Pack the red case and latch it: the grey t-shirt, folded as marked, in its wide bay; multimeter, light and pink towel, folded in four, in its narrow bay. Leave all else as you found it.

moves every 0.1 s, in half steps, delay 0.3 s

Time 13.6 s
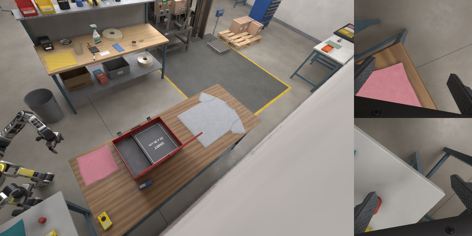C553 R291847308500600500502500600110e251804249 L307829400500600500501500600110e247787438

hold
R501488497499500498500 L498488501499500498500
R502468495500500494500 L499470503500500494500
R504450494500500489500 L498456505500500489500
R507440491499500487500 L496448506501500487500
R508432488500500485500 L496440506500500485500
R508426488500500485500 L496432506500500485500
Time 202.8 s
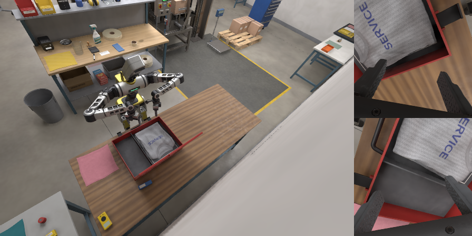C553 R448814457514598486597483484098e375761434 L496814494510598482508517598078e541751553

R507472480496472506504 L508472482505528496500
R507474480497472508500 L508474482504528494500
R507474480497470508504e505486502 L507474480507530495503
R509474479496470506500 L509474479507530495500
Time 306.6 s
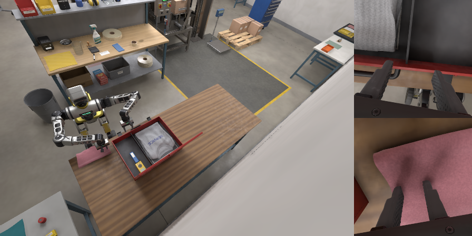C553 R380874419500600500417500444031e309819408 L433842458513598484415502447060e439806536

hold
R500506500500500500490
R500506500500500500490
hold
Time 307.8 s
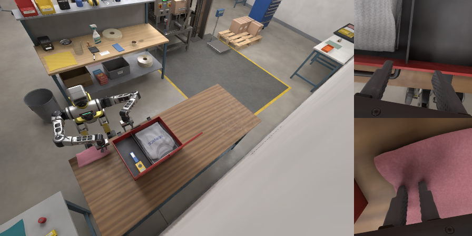C553 R381875419501600501417501444018e309819408 L433842458513598484415502447060e439806536

R500506500500500500500
hold
hold
R500506500500500500490
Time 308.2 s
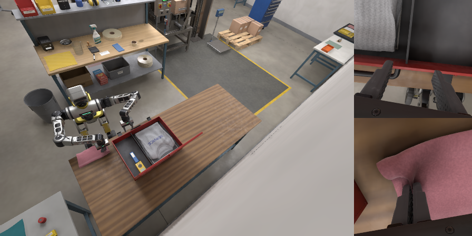C553 R380874419500600500417500444004e309819408 L433842458513598484415502447060e439806536

hold
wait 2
R497492499502500499500
R494484496
R493480494504500499500
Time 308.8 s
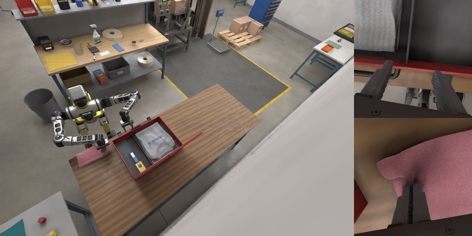C553 R380874419501600500417500444003e309819408 L433842458513598484415502447060e439806536

R493478494503500497500
R490476491503500497500
R485476491505500496500
R485474491506500493500
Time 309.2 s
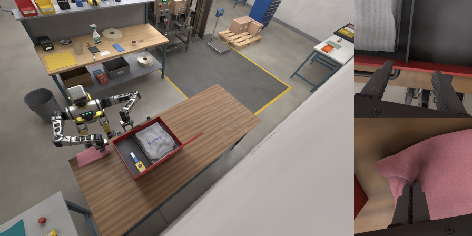C553 R379871418502600502417503444003e307818407 L433842458513598484415502447060e439806536

R485474489505500491500
R480476487505500491500
R480480487506500493500
R488488492505500496500
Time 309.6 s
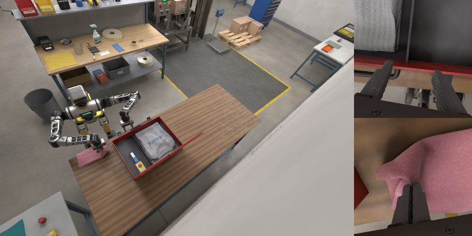C553 R376865416506600505418508444003e302817405 L433842458513598484415502447060e439806536

R497496497
hold
hold
R512510508497500503500
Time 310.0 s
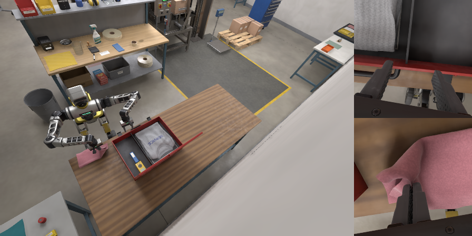C553 R373862413510599509418513444003e296816403 L433842458513598484415502447060e439806536

R521520515494500507500
R525522518494500507500
R521520515493500505500
R516520513495500504500
R513520510495500504500
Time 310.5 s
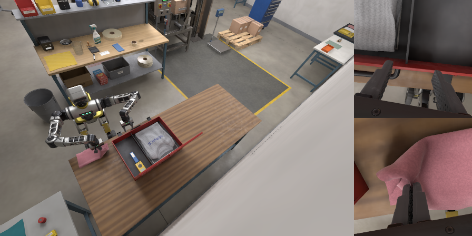C553 R375864415507600507418510444003e300816404 L433842458513598484415502447060e439806536

R511520506495500504500
R509518507497500503500
R507518506497500503500
R506518504497500503500
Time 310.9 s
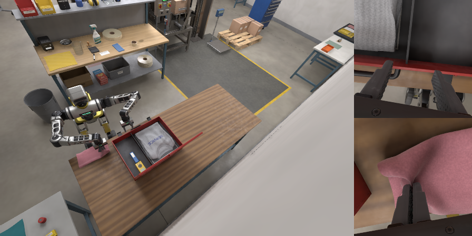C553 R379868418504600503417505444003e306817406 L433842458513598484415502447060e439806536

R505514502499500503500
R503510501501500502510
R501506502501500502506
R500504500500500500512
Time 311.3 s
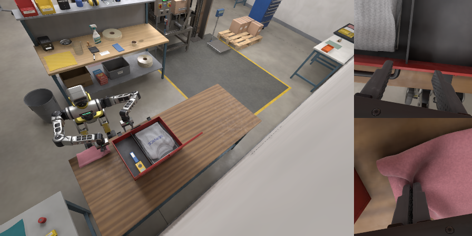C553 R381872419501600500417501444003e309818408 L433842458513598484415502447060e439806536

hold
hold
hold
R501502502500500500518
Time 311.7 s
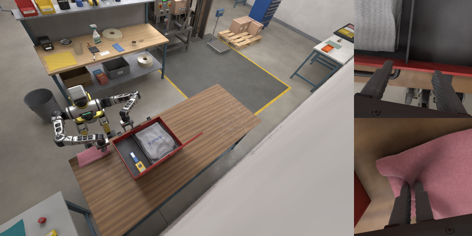C553 R381873419500600500417500444017e310819408 L433842458513598484415502447060e439806536

hold
R500500500500500500508
hold
hold
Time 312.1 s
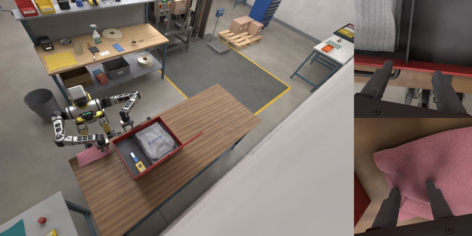C553 R381874419500600500417501444043e310819408 L433842458513598484415502447060e439806536

R498492501
R496484501
R494472500497500499500
R492460501
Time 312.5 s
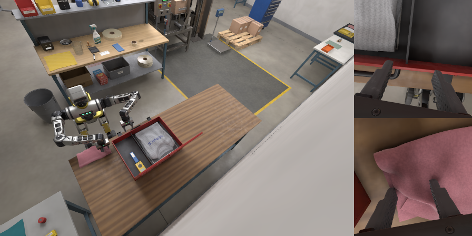C553 R381874419500600500417501444050e310819408 L433842458513598484415502447060e439806536

R490452502497500497500
R490452502497500497500
R494470500
hold
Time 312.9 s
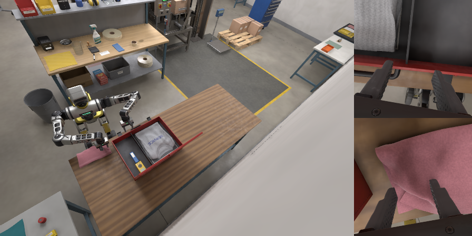C553 R380868420501600499417500444051e308816408 L433842458513598484415502447060e439806536

R500500500
hold
hold
hold
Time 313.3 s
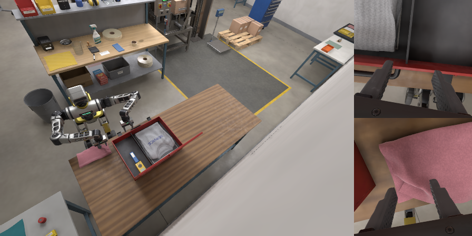C553 R379861420502600498417501444051e307812408 L433842458513598484415502447060e439806536

L493500503501514497500
L484500504504530494504
L483500505504536494500
L482500503505536496500
L480500504504534494500
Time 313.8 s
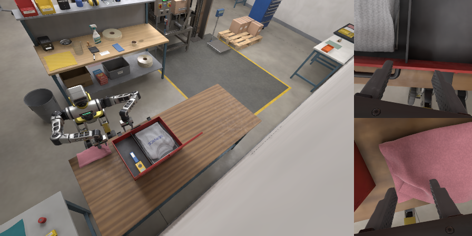C553 R379861420502600498417501444051e307812408 L432842458513598483412504453062e439806536

L479502502504534494504
L479500502506536493500
L478500500506536493500
L478502498504536494500
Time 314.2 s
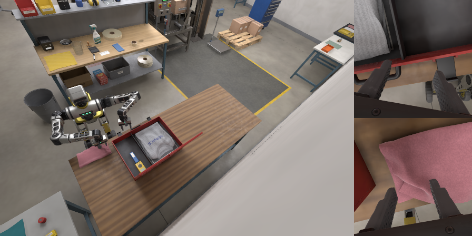C553 R379861420502600498417501444051e307812408 L428842459513598483403509479068e439806536

L478502498504536494504e498492494
L477500496504534494500e497490493
L476500494504534494500e498492490
L474502495504536494500e497494488
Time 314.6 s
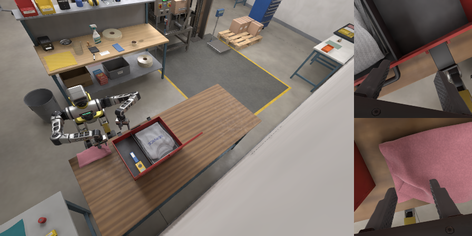C553 R379861420502600498417501444051e307812408 L423843459513598483401514507072e439806534

L474502495504536494505
L475500493504536494500
L475502493504536494500
R499500496 L473502492506536493500
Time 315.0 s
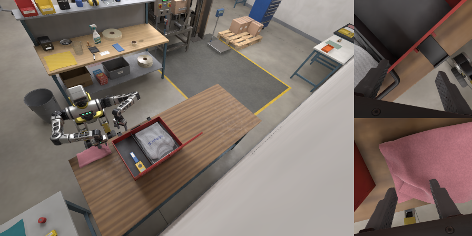C553 R379861420502600498417501444051e307812408 L417843458513598483408519534077e439804532

R497500493501500502506 L473502492506534493505
R493502488503500503500 L475502491504534494500
R492502486505500502506 L477502490504536494500
R491502482505500502500 L476500488504536494500
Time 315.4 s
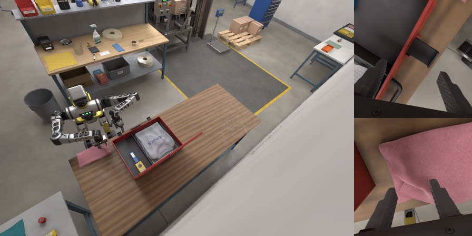C553 R379861420502600498417501444051e306812408 L412843456513598483420521556077e438803528

R487502479506500504507 L474500489504534494505e493486481
R486504476507500506500 L474502489504534494500
R485504474507500506508 L475502486504534494503
R487504473509502505500 L475504486504532494500
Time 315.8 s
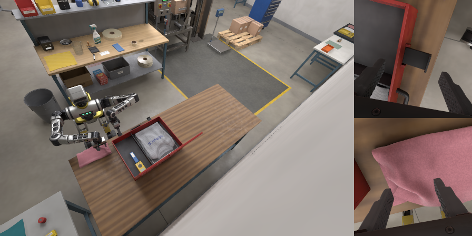C553 R377862416500600501417501444070e305813407 L406843454514598483441522578087e438801524

R485502474509502505507 L473504487503532492504
R484502472507500506500 L472504485503534492500
R484502472507500506507 L472506483504534494503
R485504474509500505500 L471506481504534494500
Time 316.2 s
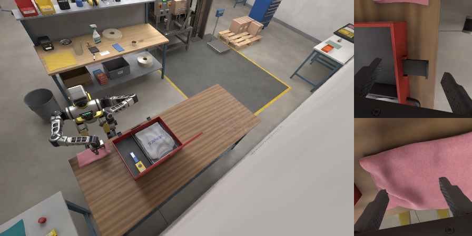C553 R374862411496600507417501444078e304815406 L401844451514597482461522590090e436799519

R486504476509500505507 L469506482504532494504
R486502476507500506500 L469506482504532494500
R488502477506500504506 L468506480501534493503e486492471
R488502477506500504500 L468508479501534493500e484490470
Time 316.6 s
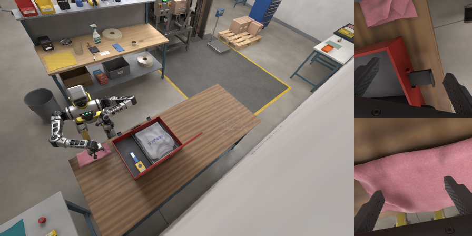C553 R370863404492599514417501445099e303816406 L394845447515597481491520598101e434798512

R487502479504502505504 L468510479504534494503
R491502482504502505500 L465510477504534494500
R491502484503500503500 L464510476503532492500
R494502490503500501500 L464510474503532492500
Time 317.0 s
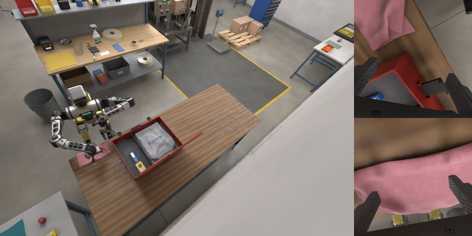C553 R367863399488598518417500445109e304818405 L387847443515597480517517597107e431797505

R495500493503500501500 L462510474504532494503
R499500496 L462512474504530494500
L463512472502530495500
L465514471502528495500
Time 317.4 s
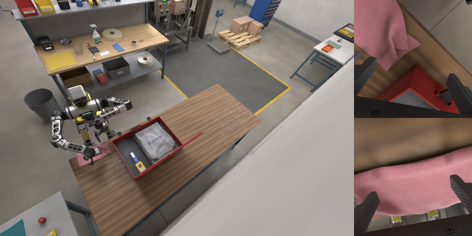C553 R365864396486597521416500445109e305818406 L379849437515597480542513590110e426796496

L465516471502524495500
L466518469502522495500
L465520467502522495500e466504464
L464522465503522497500e464504465
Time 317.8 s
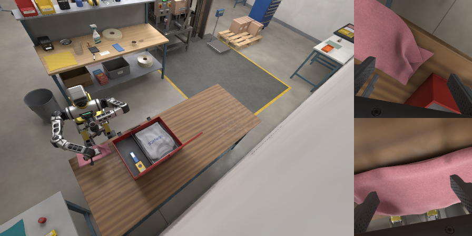C553 R365864396486597521417500445109e305818406 L371852431515597479561508579110e421797487

L466522464503520497500e466510464
L466524464503520497500
L465526462503518497500
L465526462500516496500
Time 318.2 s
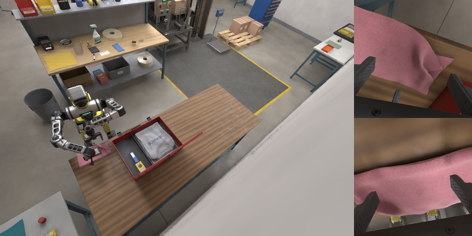C553 R365864396486597521417500445109e305818406 L363857423514597479574504568110e414799479

L468524463500514496500
L480514478
L495506493500504500500
hold
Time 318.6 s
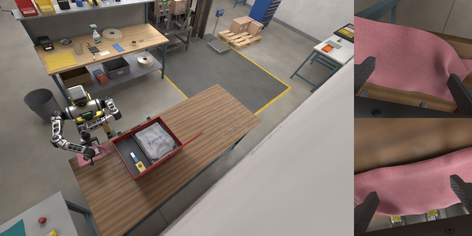C553 R365864396486597521417500445109e305818406 L355862415515597479582500557110e406802471

L500500500
hold
hold
hold
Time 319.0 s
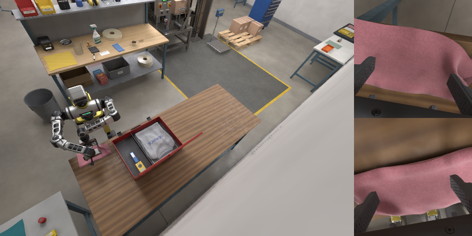C553 R365864396486597521417500445109e305818406 L354864413515597479584500555110e403804469

L498498501
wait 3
R500510500 L502512499
R500522500 L502524499
R499528498 L502528499
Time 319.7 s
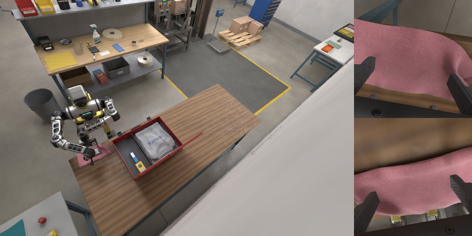C553 R365864396486597521417500445109e305818406 L354863413515597479584500555110e403804468

R497526499 L500526500
R498526501 L500526500
R500526500 L502526499
L502516499
